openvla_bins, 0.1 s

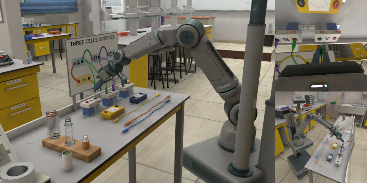R -209 -19 1384, -62 64 45, -38 26 -89, 10. Base. Camera 530, -2 -95 -30

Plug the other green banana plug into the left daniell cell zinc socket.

127 129 129 129 129 127 0 128 128 128
